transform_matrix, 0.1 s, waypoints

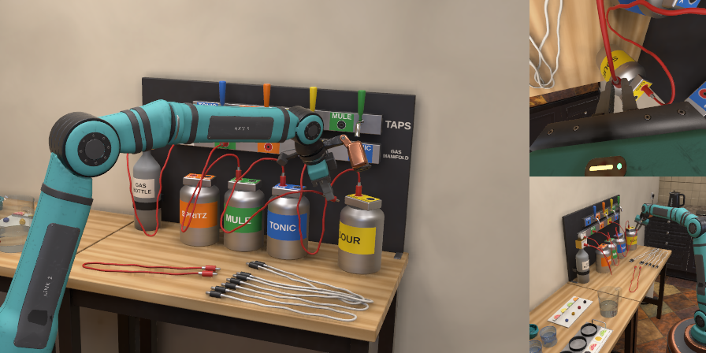R 569 -687 1009, 37 -36 -86, 93 6 37, 14. Camera -1212 -557 1493, 97 2 -24, 3 -100 3
matrix: 0.082 0.925 0.371 0.569 0.932 0.061 -0.358 -0.687 -0.354 0.375 -0.857 1.009; gripper: 0.014

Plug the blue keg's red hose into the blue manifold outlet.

matrix: -0.119 0.800 0.589 0.595 0.932 0.294 -0.210 -0.709 -0.341 0.524 -0.781 1.043; gripper: 0.000
